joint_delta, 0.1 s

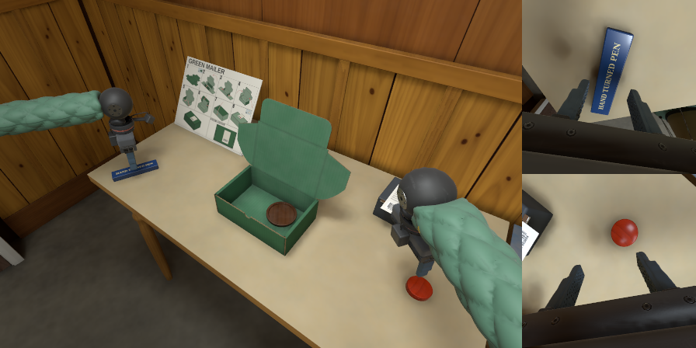R joints 113 54 -110 98 -89 85 -95, 833 -385 114, 15 -14 -98, -67 -74 0, 76. L joints 103 69 -100 108 96 -95 10, 702 460 55, -9 4 -100, -48 -88 0, 56. Torso joints 460. Base. Camera 361 -347 697, 57 45 -69, 60 -80 -2

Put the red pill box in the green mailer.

R487521476491482476513500 L501500500500500499500500 T499
